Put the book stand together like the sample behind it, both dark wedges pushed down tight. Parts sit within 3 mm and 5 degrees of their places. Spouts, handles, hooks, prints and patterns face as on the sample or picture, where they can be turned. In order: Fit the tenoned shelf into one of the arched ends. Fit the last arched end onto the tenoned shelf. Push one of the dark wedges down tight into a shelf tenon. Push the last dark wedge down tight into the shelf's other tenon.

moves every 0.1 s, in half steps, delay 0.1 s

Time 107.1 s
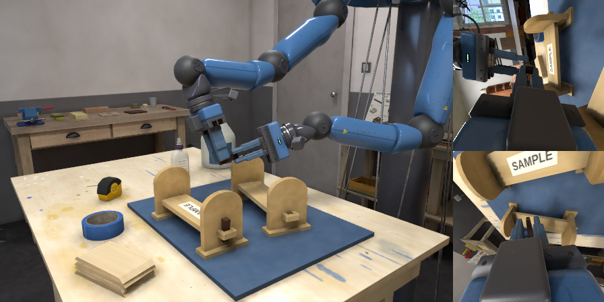C514 R494561470532593484453531583023e532507535 L502562472407529479533593484013e635554499

R459448498495504505538 L511498476515498482500
R461464494493506505500 L514496470519498475500
R471480492495506505500 L519498467522498472500
L527500462522498472500
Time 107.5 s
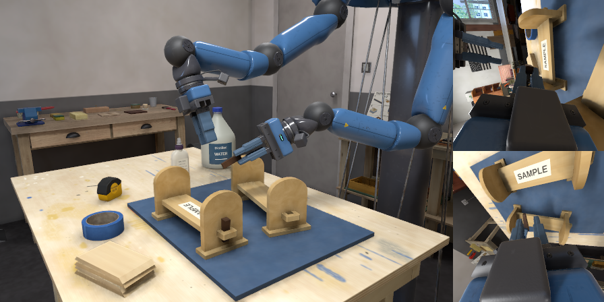C514 R485551469528594478456533583023e528501535 L505562466413546483547588496013e630553496

L534500457522498472500
L541500451522498470500
L549500448522498470500
L555502445522496472500
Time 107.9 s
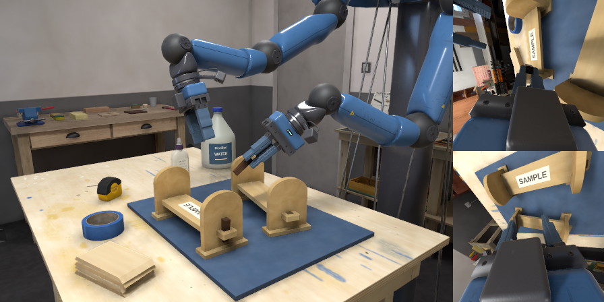C514 R485551469527594478456532584061e528501535 L513562456425566491565575511013e625551490

L557508447522496472500
L554516454522498472500
L550522466524500472500
L547530479524500474500
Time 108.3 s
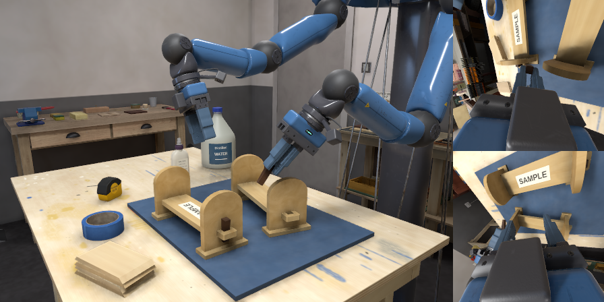C514 R485551469527594478456532584061e528501535 L525565445441580503578557524013e622548482

L545538489525500476500
L540542500527502476500
L535542507525502478500
L530542510523502480500
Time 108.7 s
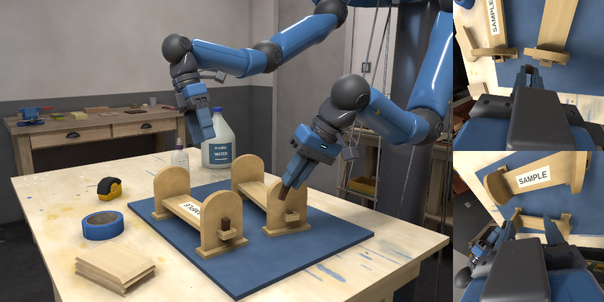C514 R485551469527594478456532584061e528501535 L534574444457588520587536533013e620546478

L518534515516502487500
L504522524507502493500
L497512523504500497500
L498504512
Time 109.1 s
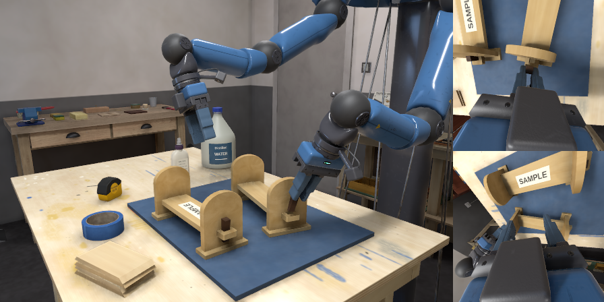C514 R485551469527594478456532584061e528501535 L537580447465589530590524535013e620546478

L499500504500500500500
hold
hold
L502504502
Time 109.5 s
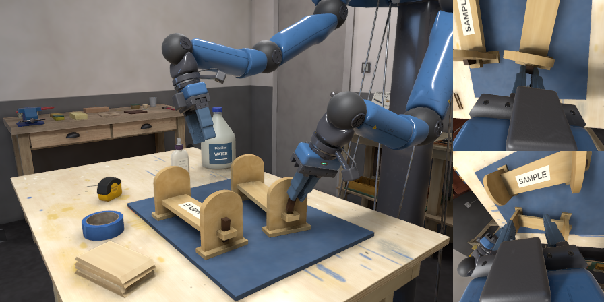C514 R485551469527594478456532584061e528501535 L537581448465589530590524535013e620546478

L503506506
L501508506498500500500
L501506504
L505504503500500498500
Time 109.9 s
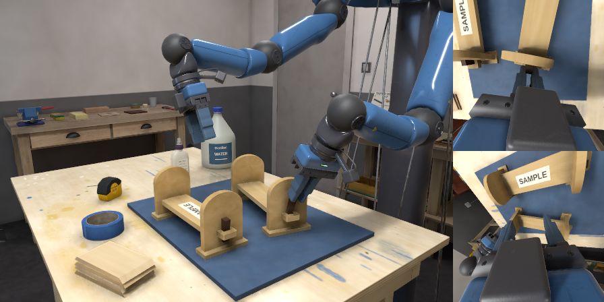C514 R485551469527594478456532584061e528501535 L537582449465589530590524535013e621546479

L504504501503500495500
L498506498508500485500
L492508497510502474500
L490512498508502473500
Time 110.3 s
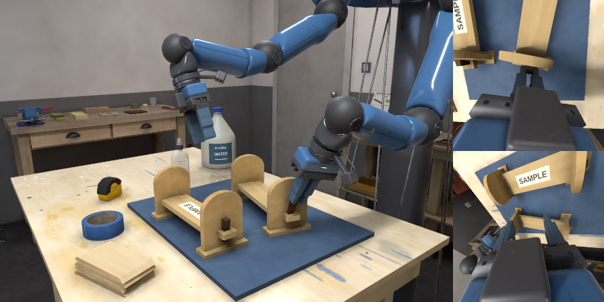C514 R485551469527594478456532584061e528501535 L537583449472590533592515536013e615543475

L490518498506502475500
L492524499504500485500
L496528503
hold
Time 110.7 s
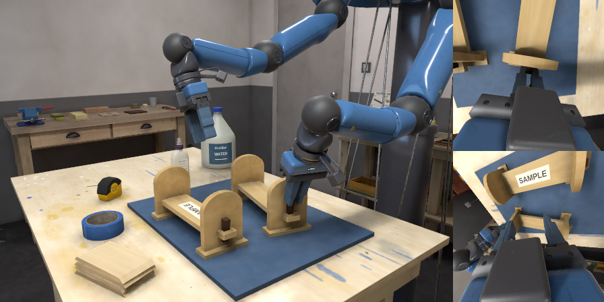C514 R485551469527594478456533584061e528501535 L535584449486591539594500535013e609538472

hold
L498522502498500498500
hold
L498524502
L498536502
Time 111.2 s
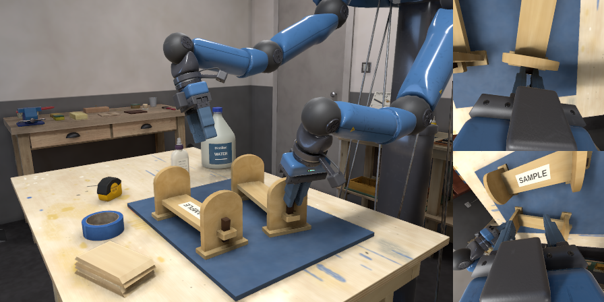C514 R485551469527594478456532584061e528501535 L535584449485591539594501535013e609538472

R495502497 L497550505
L497558507
L497558507
L497550507
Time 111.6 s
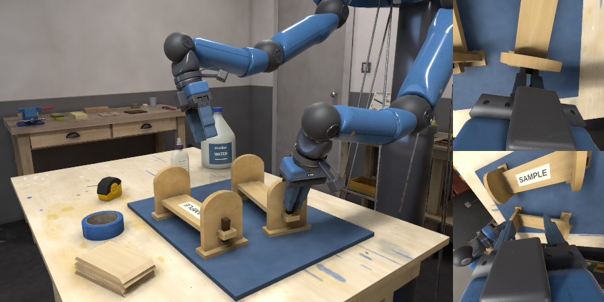C514 R486550470527594478456532584061e528501535 L535588449485591538594501535013e609538472

hold
hold
L497538507
L497540507
hold
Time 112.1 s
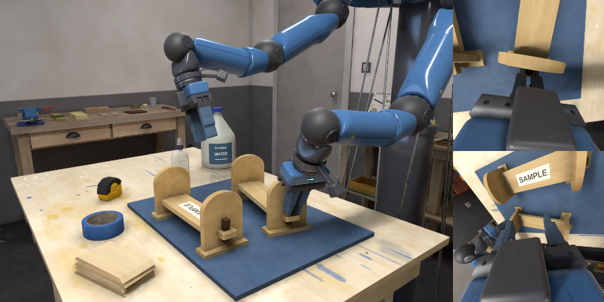C514 R486550470527594478456532584061e528501535 L535589449485591538594501535013e609538472

hold
L497542508
L497544508
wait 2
L499534506
L500522502
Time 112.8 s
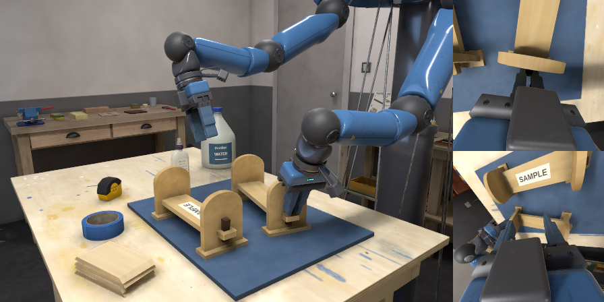C514 R486550470527594478456532584061e528501535 L535589449484591538594502535013e609538472

L500512502
L500504500499500496514
L500502500
hold
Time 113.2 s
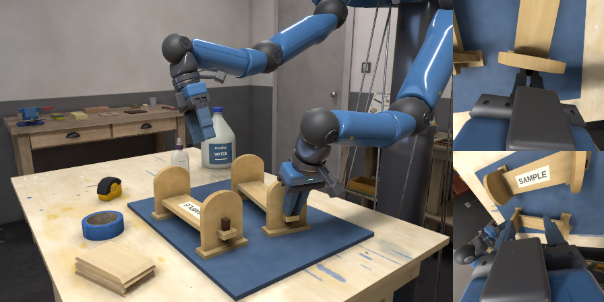C514 R484551469527594478456532584061e528501535 L535589449486591539594500534013e609539472

hold
hold
L500500500498500500500
L502498498
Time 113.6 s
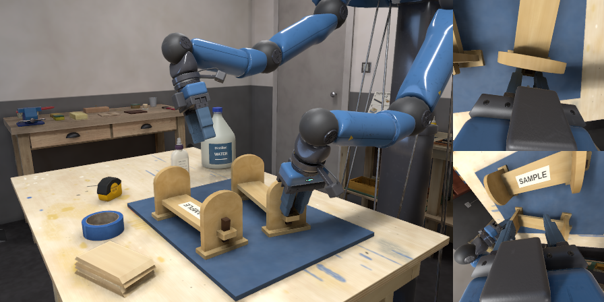C514 R485551469527594478456532584061e528501535 L535590449486591538594500535027e609539472

L507486481
L515472461500500500533
L520470441
L522478428
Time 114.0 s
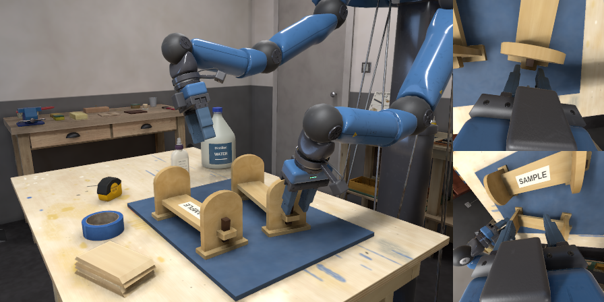C514 R485551469527594478456533584061e528501535 L537585443486592538594500534049e609537468

L521488420498500502500
L520498418
L516502431498500500500
L511500452
